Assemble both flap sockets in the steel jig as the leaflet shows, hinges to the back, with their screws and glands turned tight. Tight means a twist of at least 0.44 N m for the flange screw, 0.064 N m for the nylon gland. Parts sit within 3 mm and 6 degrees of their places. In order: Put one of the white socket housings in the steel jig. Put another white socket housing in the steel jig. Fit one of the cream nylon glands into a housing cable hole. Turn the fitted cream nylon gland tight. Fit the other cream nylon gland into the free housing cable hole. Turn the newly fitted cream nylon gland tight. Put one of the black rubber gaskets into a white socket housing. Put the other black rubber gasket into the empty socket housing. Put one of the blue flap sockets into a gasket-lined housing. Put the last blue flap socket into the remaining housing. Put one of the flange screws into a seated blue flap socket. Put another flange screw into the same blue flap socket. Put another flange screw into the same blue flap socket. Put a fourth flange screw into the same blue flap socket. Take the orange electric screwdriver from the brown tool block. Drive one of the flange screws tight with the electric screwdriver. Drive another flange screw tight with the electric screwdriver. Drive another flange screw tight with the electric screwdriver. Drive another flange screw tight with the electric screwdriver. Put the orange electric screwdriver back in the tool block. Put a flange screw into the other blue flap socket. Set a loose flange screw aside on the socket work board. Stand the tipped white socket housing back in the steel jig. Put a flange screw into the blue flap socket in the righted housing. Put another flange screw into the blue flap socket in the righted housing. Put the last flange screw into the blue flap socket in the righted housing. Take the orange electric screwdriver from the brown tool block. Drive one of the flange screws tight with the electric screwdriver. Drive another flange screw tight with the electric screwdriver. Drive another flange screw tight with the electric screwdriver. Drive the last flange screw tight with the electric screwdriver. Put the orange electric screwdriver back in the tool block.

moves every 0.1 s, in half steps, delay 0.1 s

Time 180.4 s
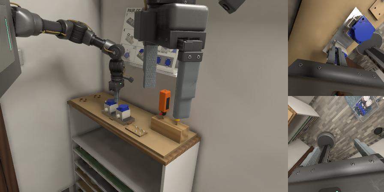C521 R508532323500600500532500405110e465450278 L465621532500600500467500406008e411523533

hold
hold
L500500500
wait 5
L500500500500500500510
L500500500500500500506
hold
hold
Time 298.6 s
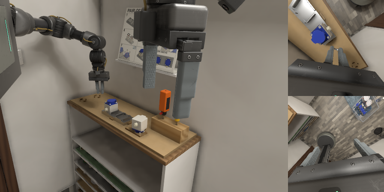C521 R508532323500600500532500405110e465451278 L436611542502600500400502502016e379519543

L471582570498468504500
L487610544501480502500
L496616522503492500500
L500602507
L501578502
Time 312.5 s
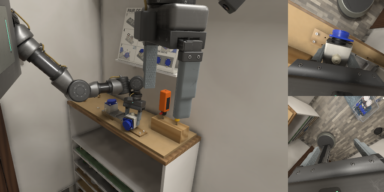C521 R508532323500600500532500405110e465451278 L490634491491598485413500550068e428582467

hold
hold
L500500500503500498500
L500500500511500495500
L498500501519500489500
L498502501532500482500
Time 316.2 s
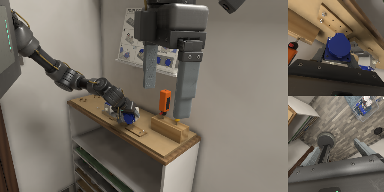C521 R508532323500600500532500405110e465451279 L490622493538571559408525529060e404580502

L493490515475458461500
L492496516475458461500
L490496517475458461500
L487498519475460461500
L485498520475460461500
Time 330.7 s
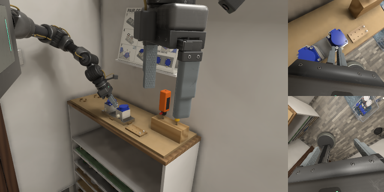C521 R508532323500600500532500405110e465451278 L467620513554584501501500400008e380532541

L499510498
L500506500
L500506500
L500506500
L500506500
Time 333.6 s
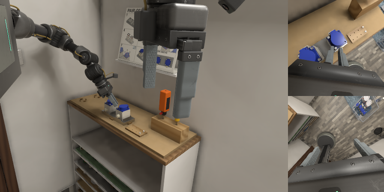C521 R507532323500600500532500405110e465451278 L467617512553585501500500400015e380531541

L529518399517530520503
L552540400521538527500e656522446
L576544414526544533500e682508425
L596538432524546537500
L603536442521544539500
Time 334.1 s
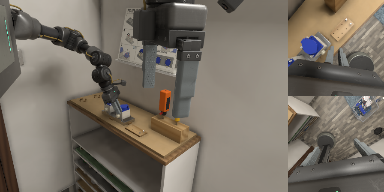C521 R507532323500600500532500405110e465451278 L476621491538592501473512404015e408534531

L602536443512544538500
L598540441505542538500e641498353
L579544452499538533500e618496355
L553548467498532528500
L526542484498522518500
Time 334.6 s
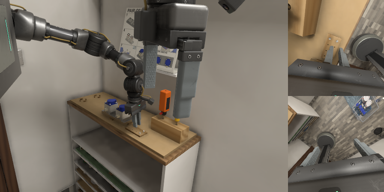C521 R508532323500600500532500405110e465450278 L499631476508600501438506422018e444534500

hold
hold
hold
hold
L501510502
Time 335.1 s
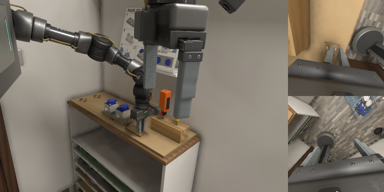C521 R508532323500600500532500405110e465451278 L502636474500600500430500428018e450536487

L502516499
L500518500
L501512502
L498508501
L498504501
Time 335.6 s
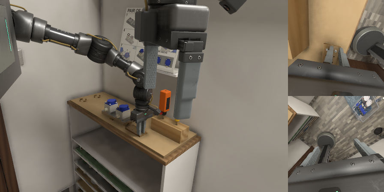C521 R508532323500600500532500405110e465451278 L502639475500600500430500428018e450538486

L500502500
hold
L500500500500500500482
L500500500
hold
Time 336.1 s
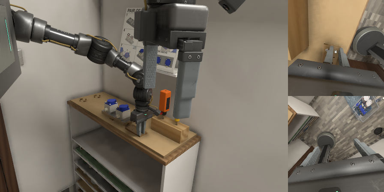C521 R508532323500600500532500405110e465451278 L502639475500600500430500428017e450539486

hold
hold
hold
L499494498
L499482498
L493464510500494500500
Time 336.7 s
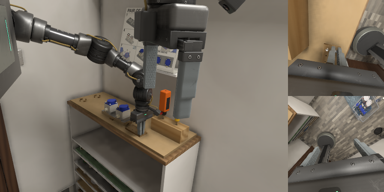C521 R508532323500600500532500405110e465451278 L502639475500600500430501428008e450538486

L482448533500482500500
L468444559502474499500
L461450579500472497500
L457458592499474496500
L456460597499474496500e439468587
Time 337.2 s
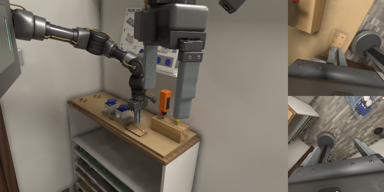C521 R508532323500600500532500405110e465451278 L495627488502600501445502417008e442531504

L456460597499476496500e441466579
L458460596499474498500
L461468587498474504500
L468478569497476507500
L478488542497484507500
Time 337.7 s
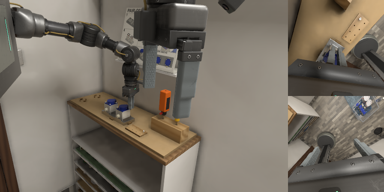C521 R507532323500600500532500405110e465450278 L487619509503600500462501408008e431525518

L489496520499492506500
hold
hold
hold
hold
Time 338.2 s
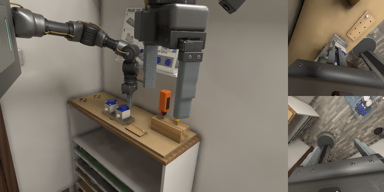C521 R508532323500600500532500405110e465450278 L485618512500600500467500406008e430524519

L498504501
L501508502
L501510502
L500508500
L500506500
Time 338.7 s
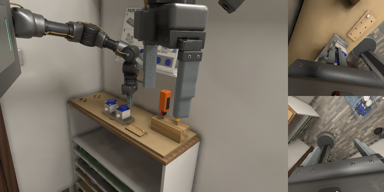C521 R508532323500600500532500405110e465450278 L485619513500600500467500406008e430525519

L500506500
L500506500
L500506500
L500506500
L500506500
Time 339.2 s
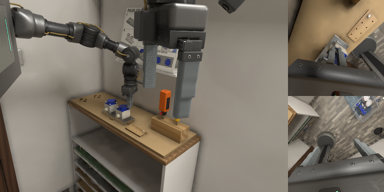C521 R508532323500600500532500405110e465450278 L485621513500600500467500406008e431526518

hold
L498504501
L500504500
L500500500
hold
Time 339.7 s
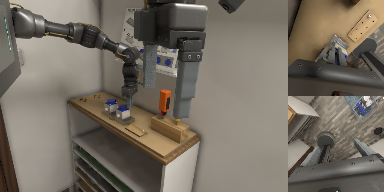C521 R507532323500600500532500405110e465450278 L485622513500600500467500406008e431527518

hold
hold
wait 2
L500500500500500500510
L500500500500500500507
hold
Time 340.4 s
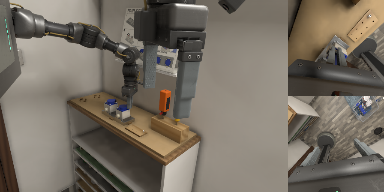C521 R508532323500600500532500405110e465450278 L485622513500600500467500406011e431526518

hold
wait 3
L498494501
L498484501
L500474500
L500466500
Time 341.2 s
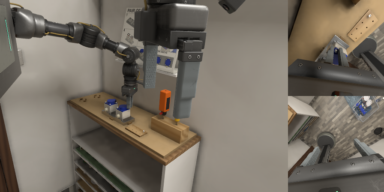C521 R508532323500600500532500405110e465450278 L485621513500600500467500406015e430526518

L502462496500516500500
L503458493500540500500
L512468482500564500500
L518490470500576500500
L526512454500580500500
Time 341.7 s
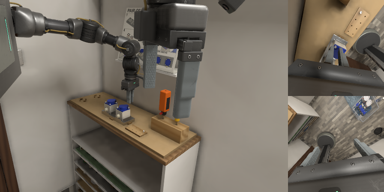C521 R508532323500600500532500405110e465450278 L486612512500600500447500415015e430520520

L532528448500580500503
L536536440500582500500e550506450
L541542434500582500500
L544542430500582500500
L544542430500582500500
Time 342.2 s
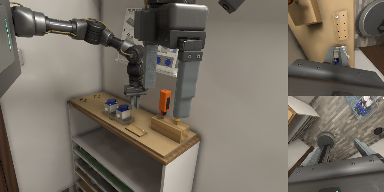C521 R508532323500600500532500405110e465450278 L494619497500600500403500474018e443522505

L539540433500582497500
L536538440500582497500
L529538450500580500500
L526542460500580500500
L518544473500572500500
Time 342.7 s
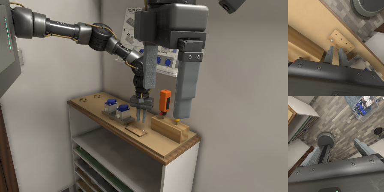C521 R508532323500600500532500405110e465450278 L502628483500600500406500535018e451526492

L510542486500558497500
L504528495502536499500
L500516500
L500502500500504500500
hold
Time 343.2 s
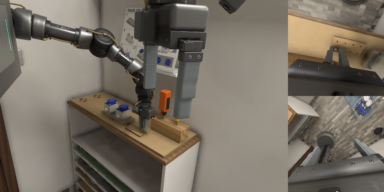C521 R508532323500600500532500405110e465450278 L505636479500600500428500570018e453531484

L500498500
hold
hold
L500506500
L500512500e497520495
L500516500e497526492
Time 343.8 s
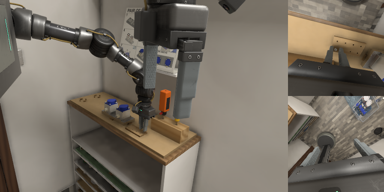C521 R508532323500600500532500405110e465450278 L505636479500600500428500570018e453531484

L498514501e497522495
L500510500
L500508500
L500504500
L498502501500500500482
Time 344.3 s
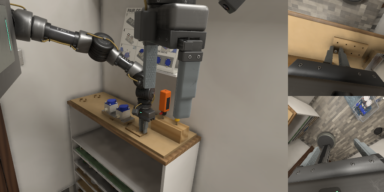C521 R508532323500600500532500405110e465450278 L505639480500600500428500570018e453536482

hold
hold
hold
hold
L500492500
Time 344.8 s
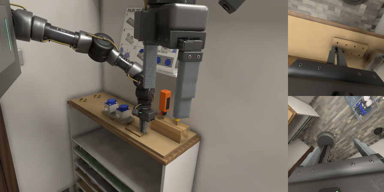C521 R508532323500600500532500405110e465450278 L505640480500600500428500570008e453535482

L500480500
L491462509502488499500
L478448521505468497500
L455442537504454495500
L431450549501450494500
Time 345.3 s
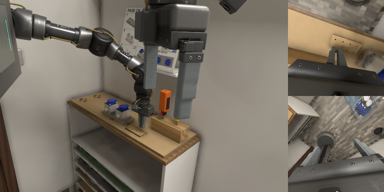C521 R508532323500600500532500405110e465450278 L502632482501600502420500560008e451530489

L416456557496450498500
L411458558491452501500
L415458560492452503500
L419458565493450505500
L437468560498452504500
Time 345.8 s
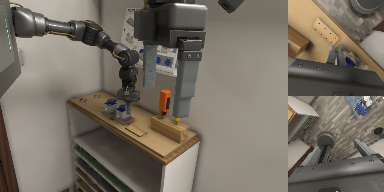C521 R508532323500600500532500405110e465450278 L481620497502600500402502519008e431522519

L458482544500460503500
L479496525502474503500
L493500510501488502500
L500500503501496502500
hold
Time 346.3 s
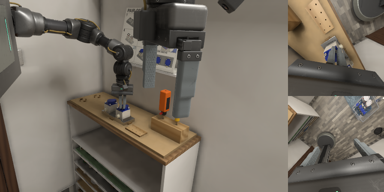C521 R508532323500600500532500405110e465450278 L476618504500600500400500499008e425521523

hold
hold
L500504500
L500510500
L500510500
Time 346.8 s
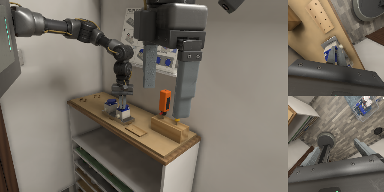C521 R507532323500600500532500405110e465450278 L476618504500600500400500499008e426521523

L500508500
L500506500
L500506500
L500506500
L500506500
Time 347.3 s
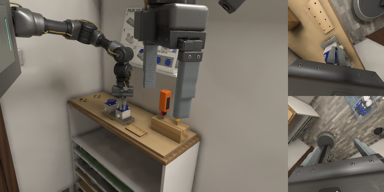C521 R508532323500600500532500405110e465450278 L476620504500600500400500499008e426523523

L500508500
L500506500
L500506500
Le502496499
L500500500
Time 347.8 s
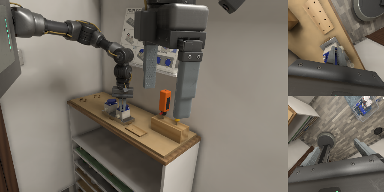C521 R508532323500600500532500405110e465450278 L476622504500600500400500499008e426523523

hold
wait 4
L500500500500500500510
L500500500500500500507
hold
hold
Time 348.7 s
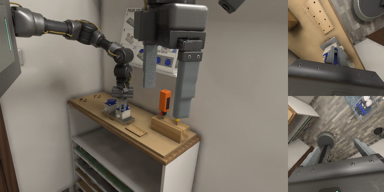C521 R508532323500600500532500405110e465450278 L476622504500600500400500499018e426523522

hold
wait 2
L500494500
L500484500
L500474500
L499468498
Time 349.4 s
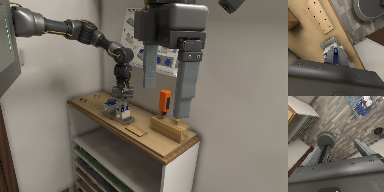C521 R508532323500600500532500405110e465450278 L476621504500600500400500499015e426522523

L503466498500484497500
L508468497503462490500
L520474493505442487500
L532478487504432482500
L545482480503428480500
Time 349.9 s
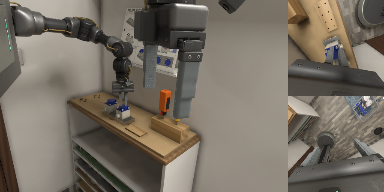C521 R508532323500600500532500405110e465450278 L478613503505600503403505478015e424519525

L556482475501426480540
L568482469499424478540
L575480464498424477540
L578480462495426476527
L581478462494428475500
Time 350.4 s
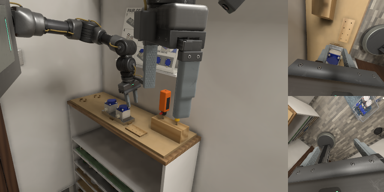C521 R508532323500600500532500405110e465450278 L493608496519598511441521422056e432522517

L581478462493430473500
L577478463490430473500
L570480467489430471500e536508457
L564482472486430470500e531508461
L557484477484430467500e522512469
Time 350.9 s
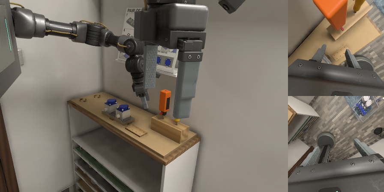C521 R508532323500600500532500405110e465450278 L512603487532593519499520402062e442524506

L551488486483432466500e516518474
L541494496485442469500
L530498501487454475500
L515502504491472484500
L507500503494486492500
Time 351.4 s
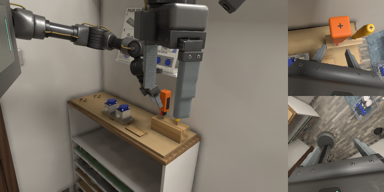C521 R508532323500600500532500405110e465450278 L521601484542587525546504411062e444528502

L501500502
L500500500500500500500
hold
hold
L516502513500490500500
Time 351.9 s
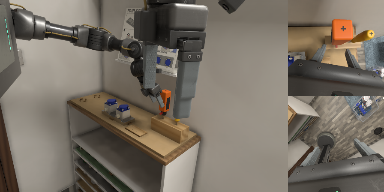C521 R508532323500600500532500405110e465450278 L522602485543587525551500414062e444529502

L536502526502480499500
L546504531502476499500
L541502527502478499500
L532502521502482499500
L522500517500486497500
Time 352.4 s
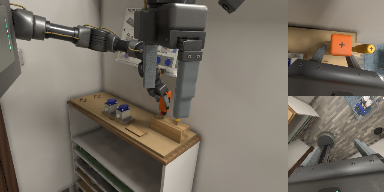C521 R508532323500600500532500405110e465450278 L530602490539586532562500422062e449529494

L515500511500492497500
L509500509502496499500
L505500504500498500500
L501500502500498500460
L502498499500500500460
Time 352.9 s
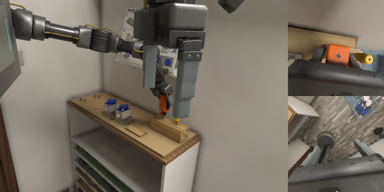C521 R507532323500600500532500405110e465450278 L533603492538586535568500426062e451529490

L500498500500500500460
L500498500500500500460
L498500501500500500490
L500500500500500500490
L500500500500500500490
hold
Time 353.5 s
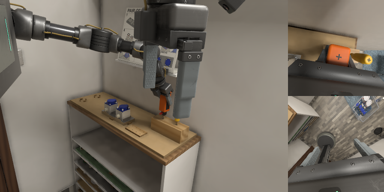C521 R508532323500600500532500405110e465450278 L534602492538586535568500426042e451529489

L500498500
L498486501500498500500
L497472500498498501500
L497456495502506499500
L494448492505514497500
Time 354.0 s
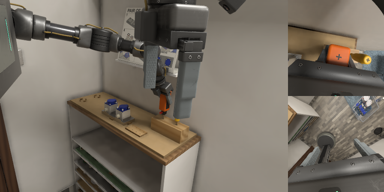C521 R508532323500600500532500405110e465450278 L534601493537586535568500427042e452528490

L489444488508520494500e485468538
L491444487505520494500
L491448487507520495500
L487452492505520497500
L461464511505522497500
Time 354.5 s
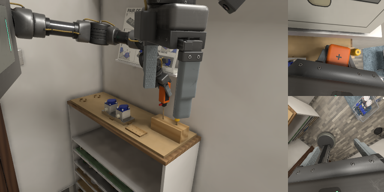C521 R508532323500600500532500405110e465451278 L532588490546583533557501418042e448521498

L428480536504522495500
L395492550504520495500
L379494547500518497500
L367494538498516501500e396496588
L366490529496514505500e396484581
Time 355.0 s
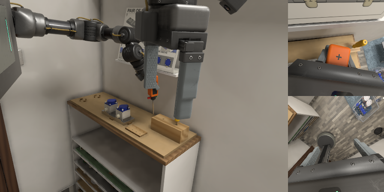C521 R508532323500600500532500405110e465451278 L515583497554580527543502410042e432521518

L369486526496514508500e397464568
L375486527495516511500e393462564
L394490526493516515500
L420496522492514516500
L457498516
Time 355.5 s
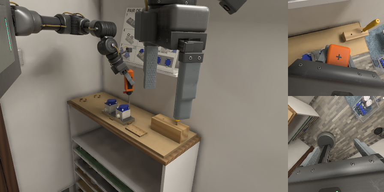C521 R508532323500600500532500405110e465451278 L485581504552584518530501405042e407515535

hold
hold
hold
hold
hold
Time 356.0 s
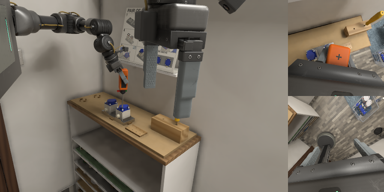C521 R508532323500600500532500405110e465450278 L480581506548586514527500404042e402514537

L497502502
L498504501
L500506500
L500504497
L500504497
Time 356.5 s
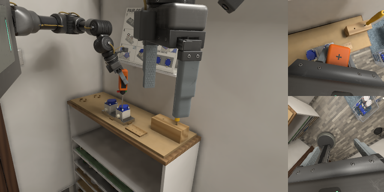C521 R508532324500600500532500405110e465450278 L480582507548586514527500404042e402515537

L499498498
hold
hold
hold
hold
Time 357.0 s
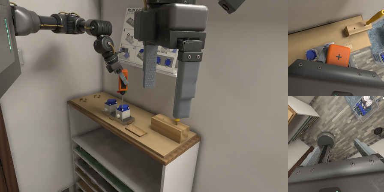C521 R508532323500600500532500405110e465450278 L480582506548587514527500404042e402515537

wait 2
L500496500
L500494500
L499494498
L498496497
L498500497
